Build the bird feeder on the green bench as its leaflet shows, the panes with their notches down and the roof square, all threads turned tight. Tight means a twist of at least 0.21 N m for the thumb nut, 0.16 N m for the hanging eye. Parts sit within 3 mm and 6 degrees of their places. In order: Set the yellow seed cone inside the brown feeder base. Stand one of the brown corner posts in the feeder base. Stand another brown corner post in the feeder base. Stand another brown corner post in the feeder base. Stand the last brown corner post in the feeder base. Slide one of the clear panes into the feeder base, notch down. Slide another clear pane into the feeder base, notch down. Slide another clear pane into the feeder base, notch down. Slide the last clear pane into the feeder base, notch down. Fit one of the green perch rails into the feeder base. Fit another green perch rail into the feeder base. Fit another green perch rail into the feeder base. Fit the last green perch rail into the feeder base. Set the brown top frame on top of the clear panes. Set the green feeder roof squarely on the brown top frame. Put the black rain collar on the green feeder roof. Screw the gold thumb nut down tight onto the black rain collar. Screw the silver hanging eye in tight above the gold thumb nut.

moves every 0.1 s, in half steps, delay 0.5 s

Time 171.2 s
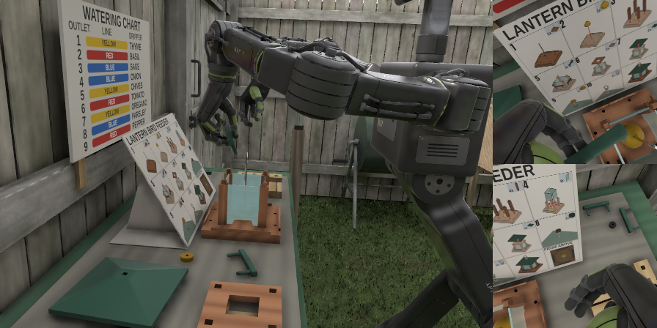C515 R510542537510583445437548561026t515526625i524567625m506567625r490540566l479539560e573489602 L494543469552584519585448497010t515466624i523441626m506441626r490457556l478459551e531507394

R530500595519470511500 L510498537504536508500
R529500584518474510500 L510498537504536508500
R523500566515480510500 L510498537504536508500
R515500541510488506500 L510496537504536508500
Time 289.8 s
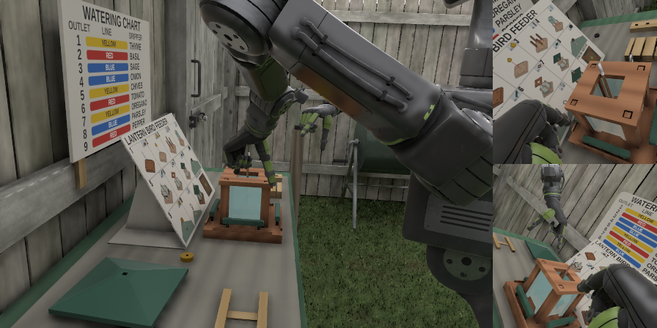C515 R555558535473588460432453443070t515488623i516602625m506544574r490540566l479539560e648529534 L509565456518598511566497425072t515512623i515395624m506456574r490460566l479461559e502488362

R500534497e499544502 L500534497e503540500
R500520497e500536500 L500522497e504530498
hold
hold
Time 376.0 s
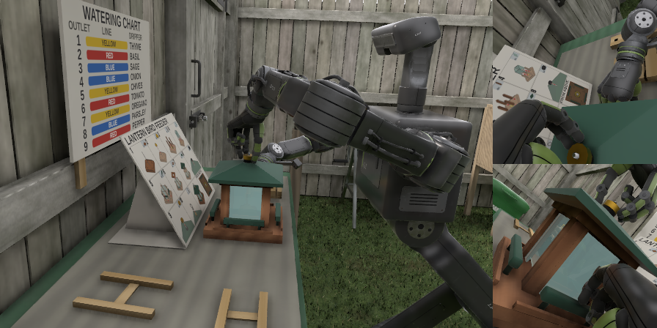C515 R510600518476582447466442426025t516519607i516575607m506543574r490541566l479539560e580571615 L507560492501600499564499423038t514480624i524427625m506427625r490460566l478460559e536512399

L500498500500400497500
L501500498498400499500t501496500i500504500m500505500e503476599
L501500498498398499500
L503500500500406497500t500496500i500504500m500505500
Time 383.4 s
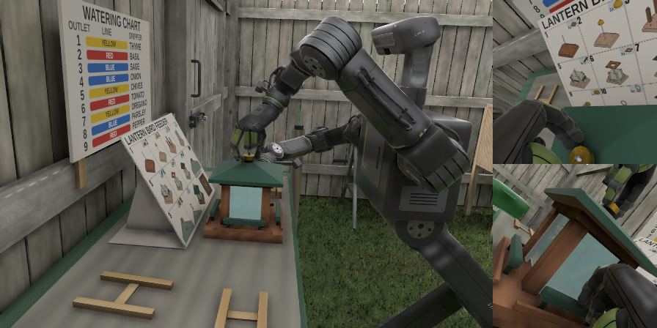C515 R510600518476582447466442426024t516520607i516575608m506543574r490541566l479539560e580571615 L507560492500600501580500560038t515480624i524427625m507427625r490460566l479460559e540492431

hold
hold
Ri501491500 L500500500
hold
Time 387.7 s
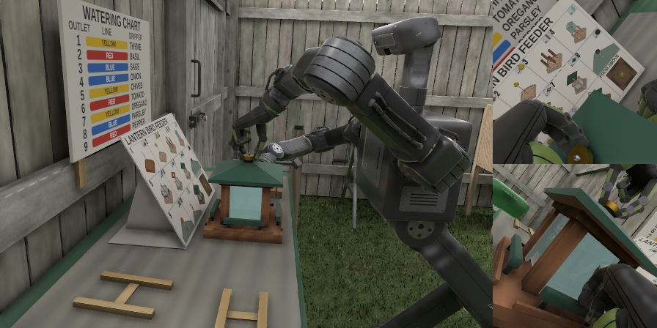C515 R510600518476582447466442426024t516519607i516575607m506543574r490541566l479539560e580571615 L507560493500600500590500457019t516472624i526437625m505438624r490457556l478458551e539501405

L496500499500550500500
Ri501491500 L497500497500546500500
L497500500502536501500
L497500500502522501500i494521491
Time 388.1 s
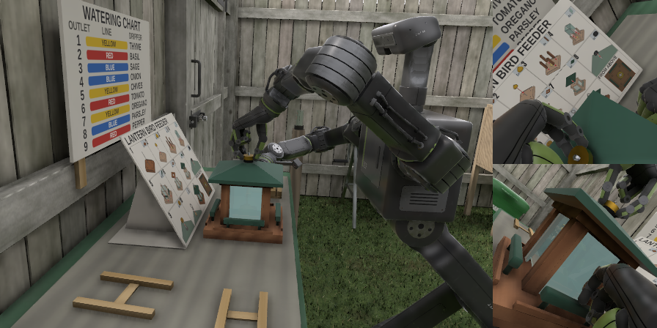C515 R510600518476582447466442426025t516519607i516575607m506543574r490541566l479539560e580571615 L507560493500600500587500451019t515472624i526437625m504438624r490457556l478458551e539504403

hold
hold
hold
L497500497500512500500t501462483i498521492e500504497
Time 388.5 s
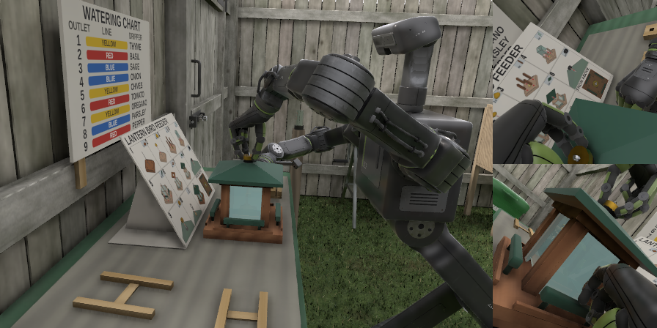C515 R510600518476582447466442426024t516519607i516575607m506543574r490541566l479539560e580571615 L507560493500600500569500427019t515472624i526437625m504438625r490457556l478458551e537509399

L497500497500528500500
L497500497500542500500
L497500497500550500500
L496500499500546500500
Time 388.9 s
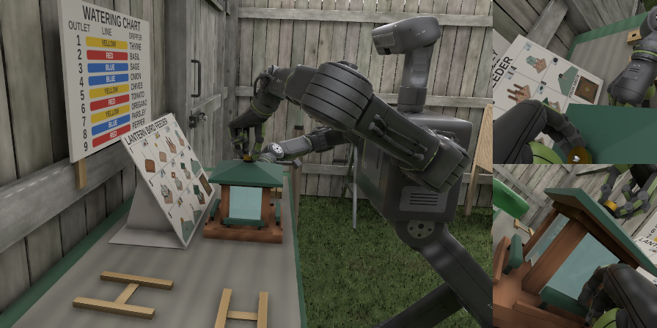C515 R510600518476582447466442426025t516519607i516575607m506543574r490541566l479539560e580571615 L507560493499600500562500421020t515472624i522437625m504438625r490457556l478458551e537511398

L497500500500536500500t498463483i498522491
L498500499502520501500
L498500499502508501500
hold
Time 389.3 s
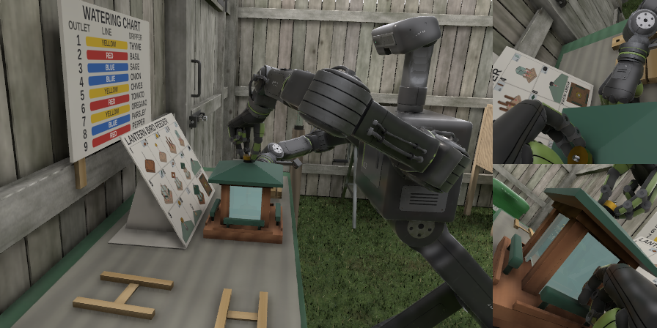C515 R510600518476582447466442426025t516519607i516575607m506543574r490541566l479539560e580571615 L507560493500600500547500412020t516472624i522436625m504438625r490457556l478458551e536515397

hold
L498500499500536500500t496463483m502516492e488518511
L500500500500564500500
L500500500500548500500
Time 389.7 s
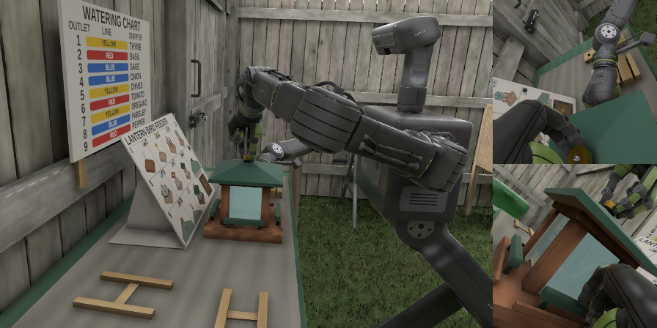C515 R510600518476582447466442426024t516519607i516575607m506543574r490541566l479539560e580571615 L507560493499600500523501403020t517472624i523436626m504438625r490457556l478458551e533521397

Lt496463483m499515493
hold
L501500498500502500500
hold
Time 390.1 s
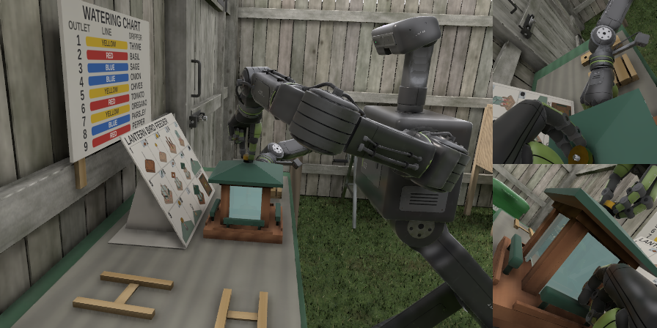C515 R510600518476582447466442426025t516519607i516575607m506543574r490541566l479539560e580571615 L507560493499600500513500401020t517472624i524436626m505438625r490457556l478458551e532522398

L500500500500504500500
L500500500500514500500
L500500500500524500500
L500500500500536500500
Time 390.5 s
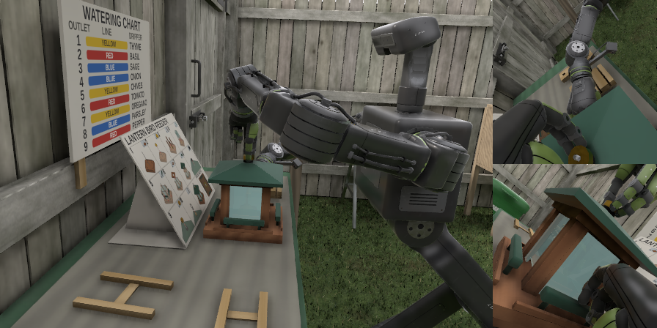C515 R510600518476582447466442426024t516519607i516575607m506543574r490541566l479539560e580571615 L507560493499600500493500400020t515472624i524436625m506437625r490457556l478458551e530525400

L501500498500546500500
L501500498500542500500t494463483m500516493e487508528
Ri501492501 L504500498498532499500
L508500496497518500500t504467486i496524490m500512495
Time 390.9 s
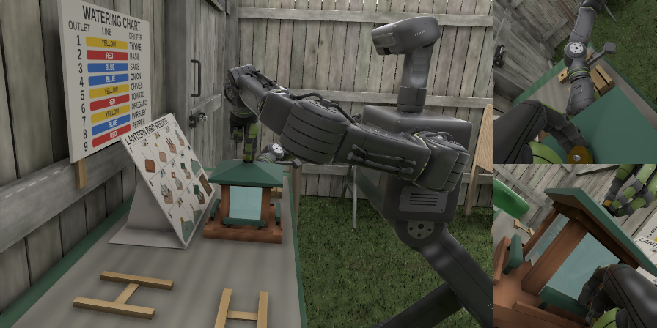C515 R510600518476582447466442426024t516519607i516575607m506543574r490541566l479539560e580571615 L507560493499600501489500401020t515472624i524436625m506437625r490457556l478458551e529526401

Lt516480492i497520493m498513494
Ri501490500 L499498486500502500500t514486495
Ri501490499 Li500517493m498516492
Lt514485493i498519492m499518491
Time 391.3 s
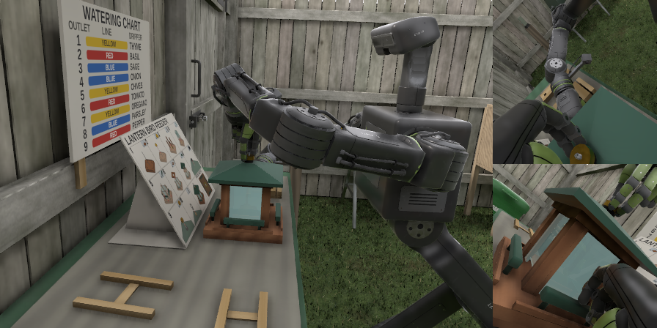C515 R510600518477582447466442426024t516519607i516575607m506543574r490541566l479539560e580571615 L506560494499600501460501408009t503463620i524436625m507441624r490457556l478458551e526529408

Ri501490499 Li496520492m499519491
Lt513484492
Ri501489499 Li496520492
Li500521491
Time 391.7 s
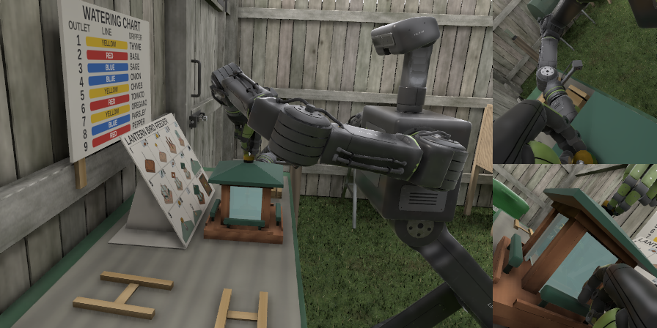C515 R510600518476581447466442426025t516520607i516576609m506543574r490541566l479539560e580571615 L507560495499600501455501411000t504446615i522442625m506442624r490457556l478458551e526529409

L498500490t514487494i500518492m503517491
Ri501489498 L501498498t514491497i500516494m504515493
L503490505t514494499i502514495m504513494
L502476504t513495499i501512496
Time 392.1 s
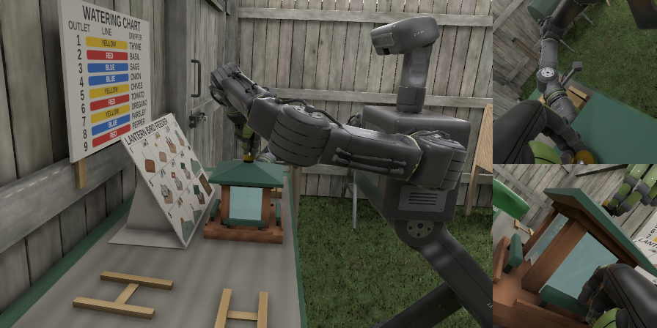C515 R510600518476581447466442426025t516519607i516576608m506543574r490541566l479539560e580571615 L507560495500600501454501411000t504446616i520443625m503442625r490457556l478458551e526529409

L501466498500494500500t510496499i499508496m500511494
L498474496499488502500t507508503i500497500m500502497r500501502l501501502
L500486497500486500500t504525506i502480504m500489499r500502506l501501503
Ri501491500 L500494497500486500500t503532506i502477503m500483499r500502509l500502505
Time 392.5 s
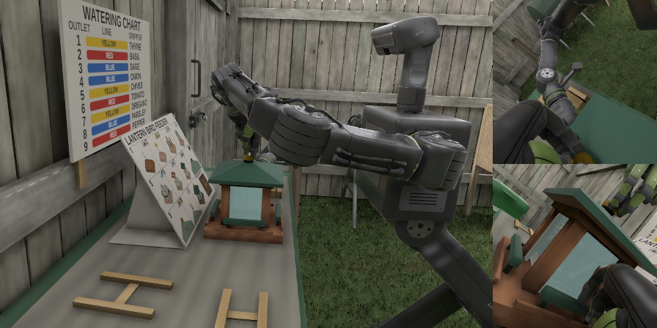C515 R510600518476582447466442426025t516519607i516575608m506543574r490541566l479539560e580571615 L508559495500600501454501411000t504447617i520445625m503442626r490457556l478458551e526529409

L500496497500486500500t503526504i501480502l500501503
L498498496500484500500m500492500
Ri501491500 L498498496500484500500i500495500l500500502
L500498497500486500500r500500501
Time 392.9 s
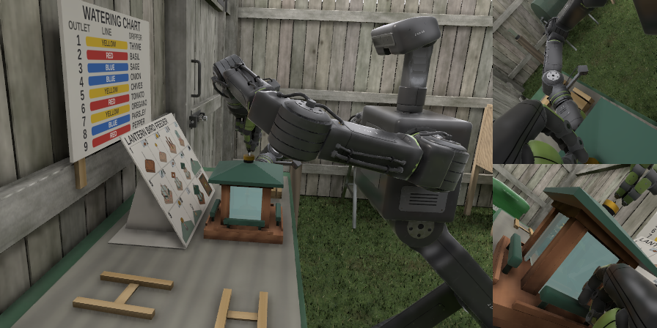C515 R509600517476582447466442426024t516519607i516574607m506543574r490541566l479539560e580571615 L508555495499600500459500409000t511451619i522450623m506441625r490458557l479459552e526526409

Ri501491501 L500498497500486500500e507490488
L498498496500486500500l500500502
L498496496500486500500
L498498496500484500500
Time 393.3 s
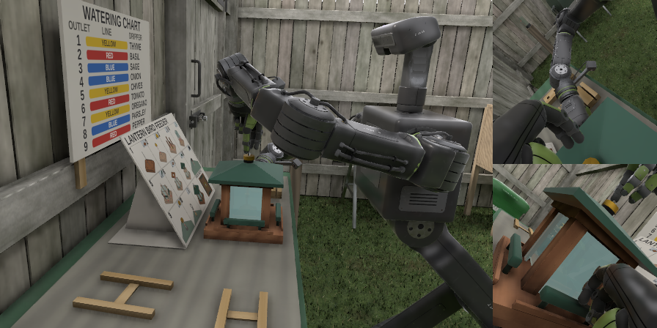C515 R510600518477582447466442426024t516520607i516574607m506543574r490541566l479539560e580571615 L507554495500600500469500405040t515481625i524426626m506425625r490460565l478460556e527525407

L498498496500484500500l501501501
L498498496500486500500
L500498497500486500500
L500498497501486498500
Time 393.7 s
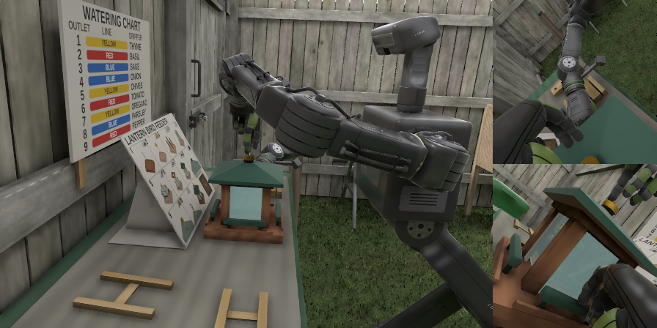C515 R510600518476582447466442426024t516520607i516575608m506543574r490541566l479539560e580571615 L507554495500600500480500402042t515482625i523425625m506425625r490460566l478460559e529524405

Ri501491500 L498496496500486500500
L498498496500486500500
L500498497500488500500e508488494
hold
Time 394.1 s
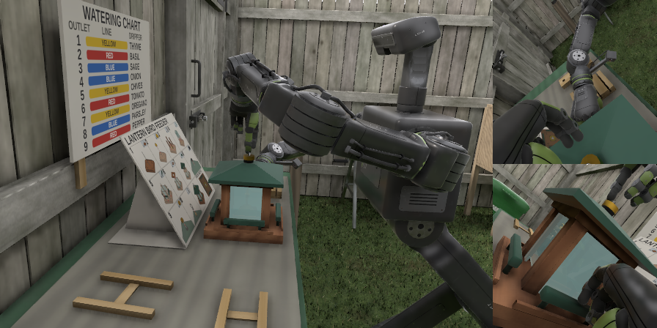C515 R510600518476582447466442426024t516520607i516575608m506543574r490541566l479539560e580571615 L507554494500600500491500400042t515482625i523425625m506425625r490460566l479461560e530522402

hold
hold
Ri501491499
hold
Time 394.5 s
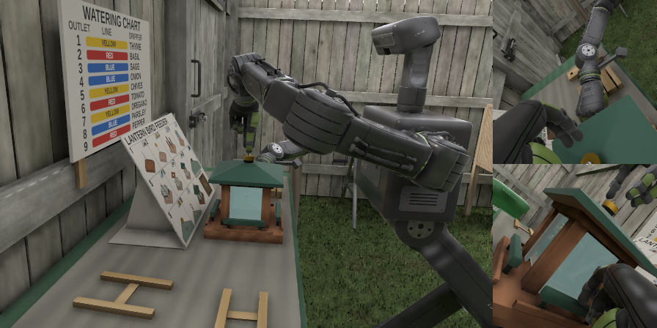C515 R510600518476582447466442426024t516520607i516575608m506543574r490541566l479539560e580571615 L507553493500600500502500400042t515482625i523425625m506425625r490460566l479461560e531521400

hold
hold
hold
hold
hold
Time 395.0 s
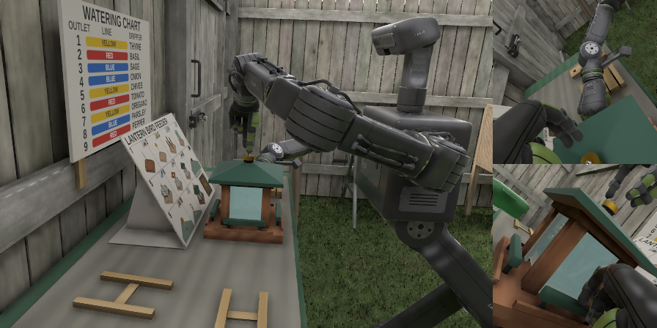C515 R510600518476582447466442426024t516520607i516575607m506543574r490541566l479539560e580571615 L507553493500600500503500400042t515482625i523425625m506425625r490460566l479461560e532520400

Ri501491500 L501498498
hold
Ri501492500
hold
L500500500t500498500i500502500m500502500
L500508500t500495499l500500499
Ri501492501 L500518500498498499500t500498500
L500522500
L500524500t500498500i500503500m500503500
L498520499t500495500i500505500m500504500
L498512499i500505500m500504500
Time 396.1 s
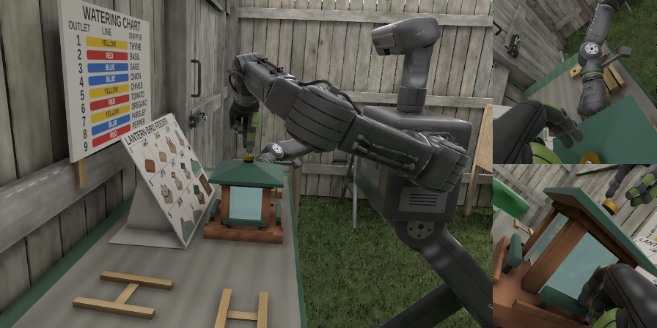C515 R510600518476582447466442426024t516520607i516575607m506543574r490541566l479539560e580571615 L507554493500600500503500400038t515480624i523427625m506426625r490460566l479461560e532521400

L500506500t500496500i500505500m500504500
Ri501491500 Lt500501500i500505500m500504500
L500500500i500505500m500504500
Li500505500m500504500
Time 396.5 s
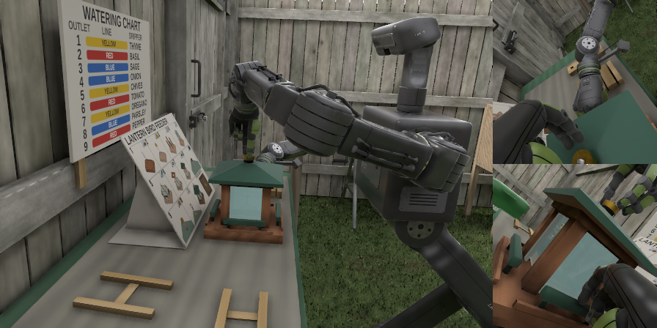C515 R510600518476582447466442426025t516520607i516575608m506543574r490541566l479539560e580571615 L507559493500600499504499400033t515477624i523430625m506429625r490460566l479461559e531523400

Li500501500m500504500
Lm500504500
Lm500505500
Lt500494499i500504499m500502499
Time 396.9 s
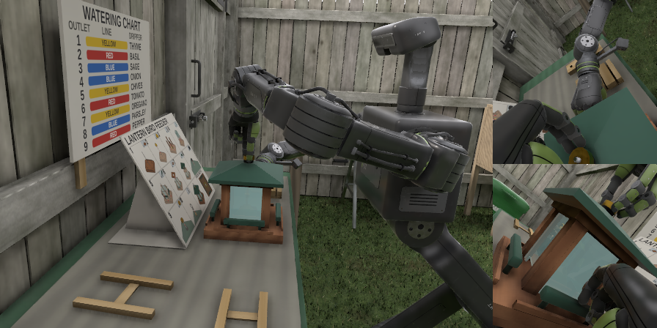C515 R510600518476582447466442426024t516520607i516575608m506543574r490541566l479539560e580571615 L507559493500600499504499400027t515477625i523435625m506433625r490460566l479461559e531523400

Lt502478495i499511497m500508496r500500498l500499499
L500500497t503465488i497517494m499514493r500500497l500500497
Lt503468488i497516494m499514493l501500497
Lt503473491i498514495m499512494r500500497l501499497
Lt503474491r500500497l501499498
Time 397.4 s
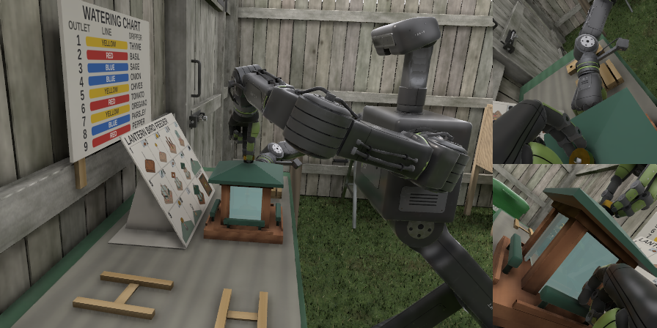C515 R510600518476582447466442426025t516520607i516575608m506543574r490541566l479539560e580571615 L507559493500600499504499400025t515477624i524437626m506438626r490460566l479461559e531523400

Ri501491499 Ll500500498
L500500500500502500500i497514495r499500497l500500498
L500500500500520500500
L500498500500540500500r500499497l500499498e486516520
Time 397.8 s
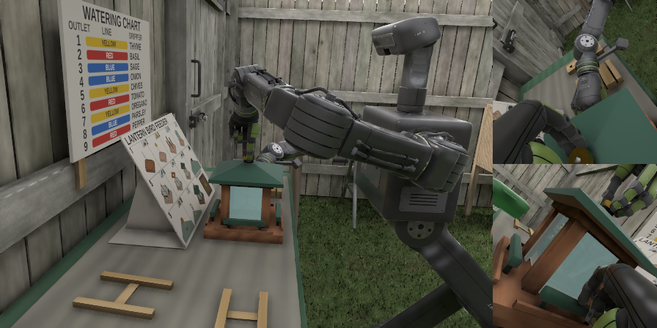C515 R510600518476582447466442426025t516520607i516575608m506543574r490541566l479539560e580571615 L507560493500600499504499400021t515474624i524438625m506438625r491460563l479461556e531523400

Ri501492500 L500500500501534498500
Lt500470489i497517493m500513494r500499498l500499498
L503498500500504500500t499467487i497519493m500513494r500499499
Lt499463484i496521491m500515493l500499499
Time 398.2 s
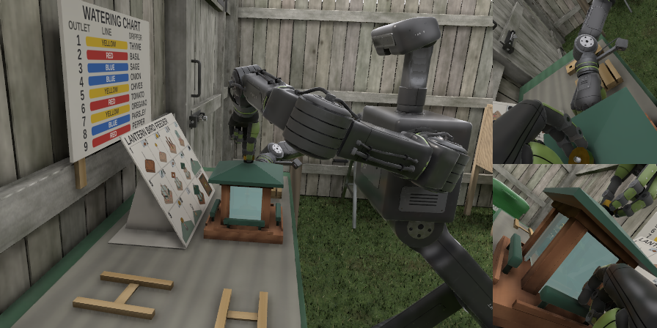C515 R510600518476582447466442426024t516520607i516574607m506543574r490541566l479539560e580571615 L507560493500600499501499400021t515474624i525438625m506439625r490460560l479460554e531523400

Lr499499499
Ri501492501 L503500500500510500500t498464485r499499499
L503500500500520500500t498464484r500499499
L503498500500518500500
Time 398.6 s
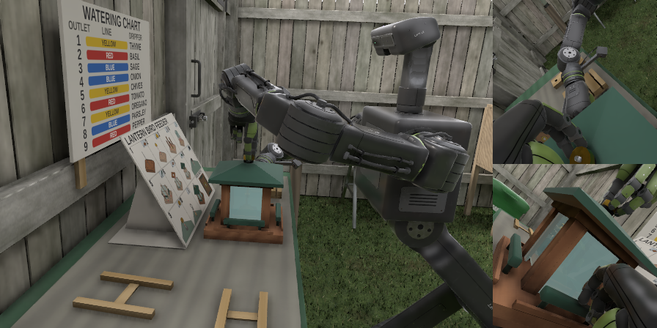C515 R510600518477582447466442426024t516520607i516574607m506543574r490541566l479539560e580571615 L506560493501600500483500401020t519474624i524438625m506440624r490459557l479459551e529526403

hold
Lt495464484m500514493
hold
L504500498500502500500
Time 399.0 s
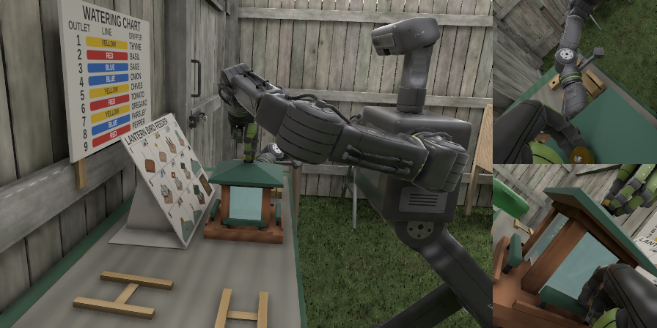C515 R510600518476582447466442426024t516520607i516575607m506543574r490541566l479539560e580571615 L507560493500600499476500403020t520474624i523437625m506440624r490458556l478458551e528527404

L504500498500514500500t493463484
Ri500492501 L504498498500528500500
L504498498500524500500
L504498498500512500500
Lt492463484m499513494
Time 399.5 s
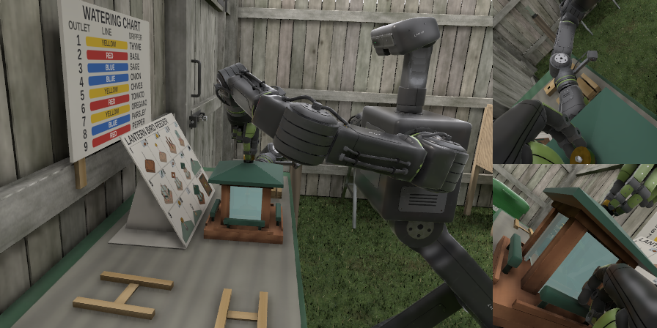C515 R510600518477582447466442426024t516520607i517575607m506543574r490541566l479539560e580571615 L506560493500600500473500404020t520474624i523438625m507440624r490458556l478458551e528527405

hold
Lt492469488i498518493m499511495
Lt496486497i500508498m500505498
Lt501501500i500499500m501500500
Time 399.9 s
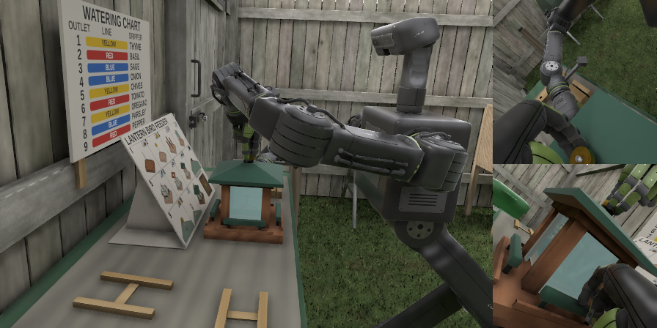C515 R510600518477582447466442426025t516520607i516575608m506543574r490541566l479539560e580571615 L507560493500600500461500408020t520474624i523438625m507440624r490458556l478458551e526529407

Lt501503500i499497500m501497500
L503500497t500504500i499495500m501495500
Ri501492500 Lt497509500i500488500m501486500r500500503l500501503
Lt495507500i501490500m500487500r500501504
Lt496502500i501494500m500492501r500502507l501502506
Lt497498500l500501503
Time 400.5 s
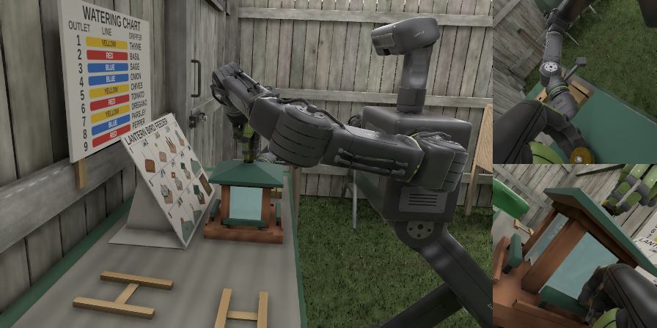C515 R510600518477582447466442426025t516520607i516575608m506543574r490541566l479539560e580571615 L507559493500600500460500408022t521476625i524437626m506440625r490458556l478458551e526529408

Lr499500503l500500503
Lr500500502l500500502
Lr500500502
Lr500500502
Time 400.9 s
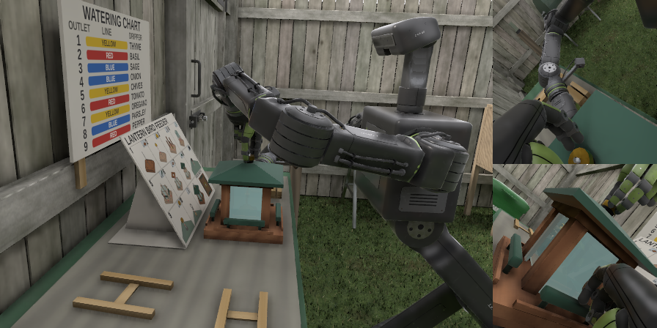C515 R510600518476582447466442426025t516519607i516575607m506543574r490541566l479539560e580571615 L507560493500600500460500409044t517484624i523425626m507425625r490458559l478459553e526529407

Ll500500501
Lr500500501
hold
Ll501501501
hold
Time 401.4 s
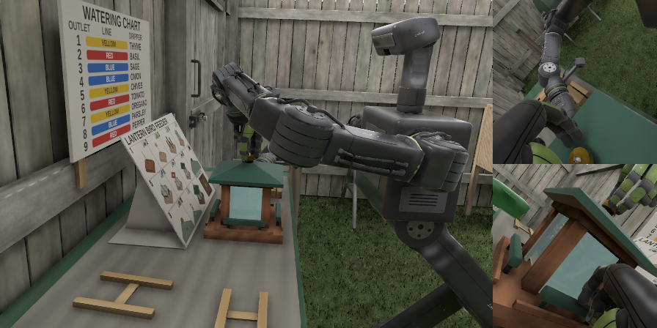C515 R510600518476582447466442426025t516519607i516575607m506543574r490541566l479539560e580571615 L507560493500600500460500408042t516482625i524425626m507425626r490459565l478460558e526529407

hold
R503508497 L500478500
R503498497 L500456500e504472508
R503488503503498497500 L501450498
R504480514 L503458497
R505476538i500501500 L504474498
R508478559i499506500
R509480570503502500500i499506500
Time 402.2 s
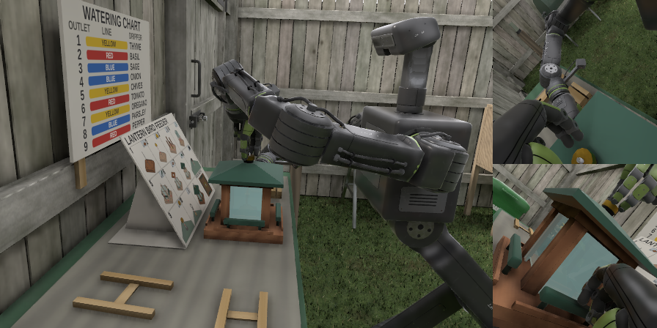C515 R510600518477582448465443425023t516519607i517572608m506543574r490541566l479539560e579570615 L507555493500600500460500408042t516482625i524425626m507425626r490459566l479461560e526526408

R506478570505504497500
R501476548511512491500i500502500
R499474523514522486500
R499474507517526483500
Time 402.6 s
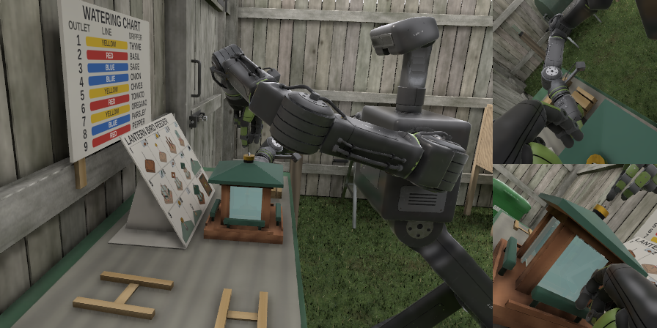C515 R510596525478583448465444425022t516520607i517570608m506543574r490541566l479539560e585566618 L507550493500600499460500409042t516482625i524425626m507425626r490459566l479461560e527523409

R497474503517526483500
R496476502518528484500
R496476502518528484500
R496478502516528484500
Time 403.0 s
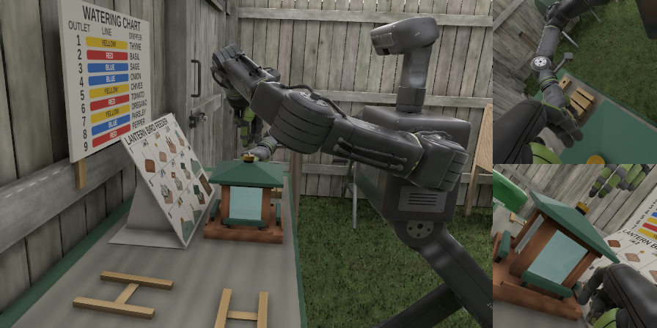C515 R511591537479587456455451425024t516520607i516574608m506543574r490541566l479539560e591557621 L507550493500600499460500408042t516482625i524425626m507425626r490459566l479461560e527524409

R496478502516528484500
R496478502517528483500
R496476502518528484500
R495476503518528484500
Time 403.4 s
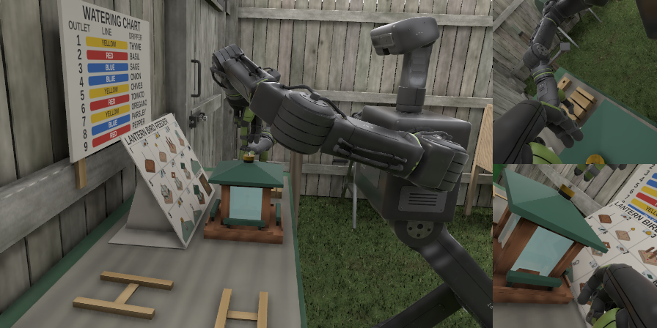C515 R510587539483595473435469431024t516520607i516575608m506543574r490541566l479539560e588555621 L507550493500600499460500408042t516482625i524425626m507425626r490459566l479461560e527524409

R495478503517526483500e443496481
R496484502514522486500
R499486502511516491500
R501492498507508495500
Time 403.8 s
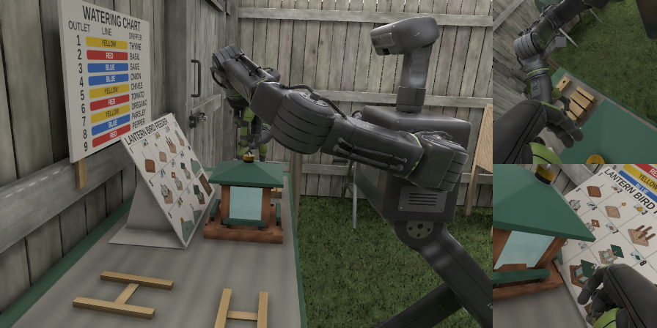C515 R509583540491599488419485443024t516520607i516575608m506543574r490541566l479539560e579557618 L507550493500600499460500408042t516482625i524425626m507425626r490459566l479461560e527524409

hold
hold
hold
hold
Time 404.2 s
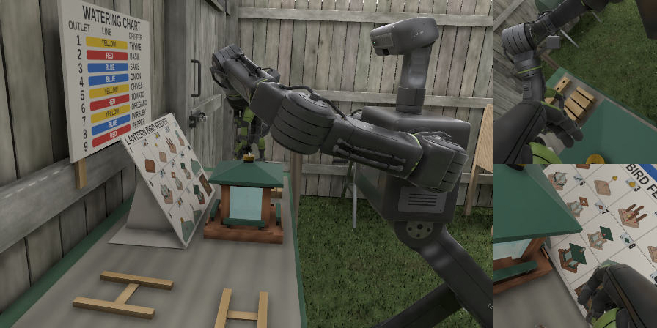C515 R508579542500600499410499457024t516520607i516575608m506543574r490541566l479539560e569556614 L507550493500600499460500408042t516482625i524425626m507425626r490459566l479461560e527524409

hold
R502498494 L504498495
hold
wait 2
Li500499500m500501499
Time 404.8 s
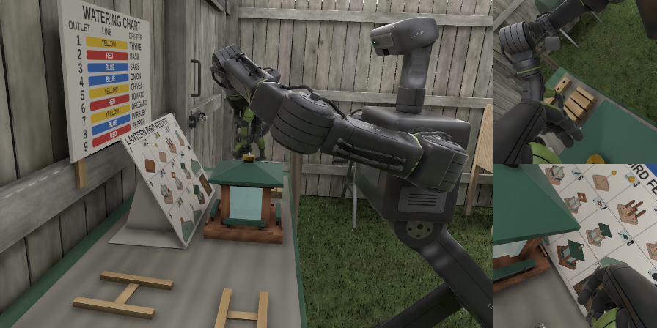C515 R508579542500600501409501458024t516520607i516575608m506543574r490541566l479539560e567556614 L507550493500600499460500408042t516482625i524425626m507425626r490459566l479461560e527524409

Lt500506501i499492501m499507497
Lt499517501i496481501m498525479
Lt499525499i493478499m499528464
Lt500523498i494480497m501519459
Li496488497m501507476
Lt500506498m501502487
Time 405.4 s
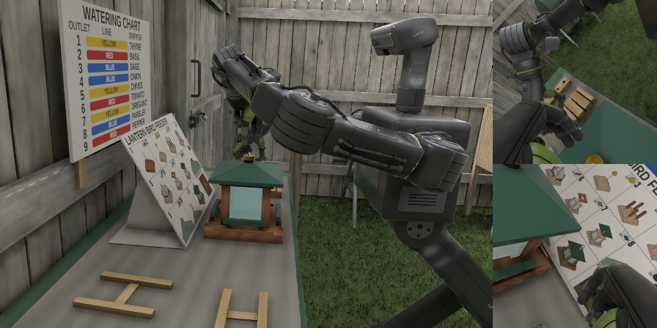C515 R508579541500600501409501457024t516520607i516575608m506543574r490541566l479539560e567556614 L507550493500600499460500408042t516482625i524425626m507425625r490459566l479461560e527524409

Lm500501494
Lt500501500m500500496
hold
Rt500499501i500502503m500500502
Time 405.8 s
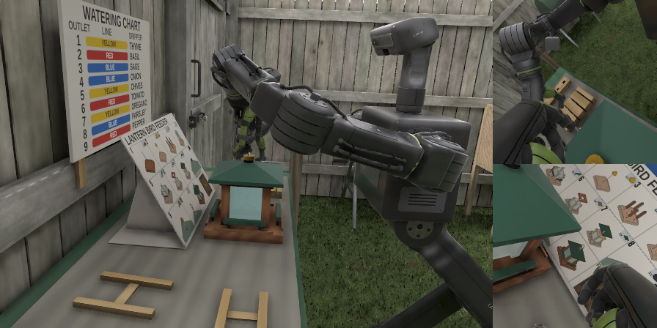C515 R508579541500600501409501457024t516520607i516575608m506543574r490541566l479539560e567556614 L507550493500600499460500408064t515506625i517400625m505455588r490459566l479461560e527524409

Rt501493510i500509512m499501515r500498507l500499502
Rt503483516i502521516m498518538r499505532l502496516
Rt500474514i503526511m498550546r497534552l498514541
Rt499477505i504516504m499558531r498561544l493548544
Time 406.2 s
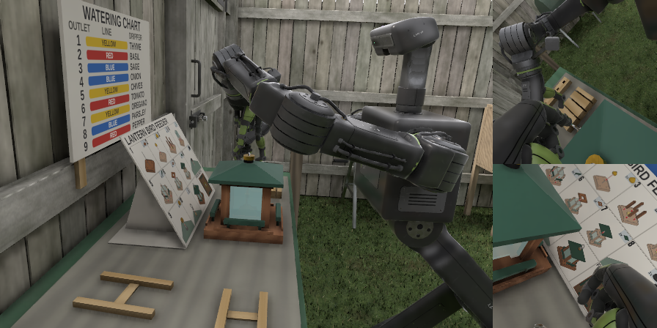C515 R508579541500600501409501458024t516520607i516575608m506543574r490541566l479539560e567556614 L507550493500600499460500408071t515512623i516395624m506457574r490459566l479461560e527524409

Rt498488500m500536511r499557520l490563523
Rt498494498i502502499m500518500r500529502l495543502
Rt498497499m500508499r500513498l500522493
Rm500506500l501509496
